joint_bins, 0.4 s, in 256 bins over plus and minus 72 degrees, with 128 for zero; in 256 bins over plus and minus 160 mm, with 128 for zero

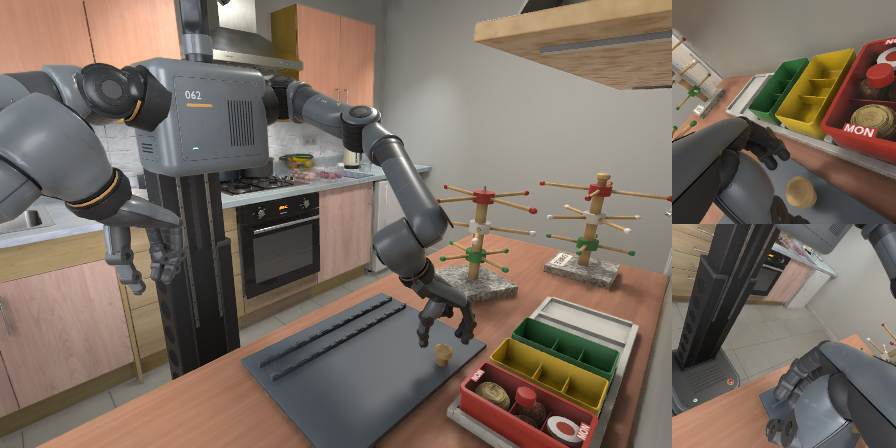R joints 11 83 -22 101 -62 86 79, 387 -298 258, 0 0 -100, -40 91 0, 22, tips 17 28 123, 25 67 125, 6 66 125, -13 40 66. L joints 76 18 -98 41 -118 69 -72, 663 107 70, -1 0 -100, -58 -82 1, 66, tips 17 -5 123, 27 -88 125, 6 -88 125, -13 -40 67. Torso joints 832. Base. Camera 872 -457 474, -62 72 -30, 76 65 0

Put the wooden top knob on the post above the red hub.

128 128 128 128 128 128 128 58 128 128 128 128 128 128 128 128 128 128 128 128 128 128 128 127 128 128 128 158 128 124 128 128 131 128 128 132 128 128 128 128 128 128 128 128
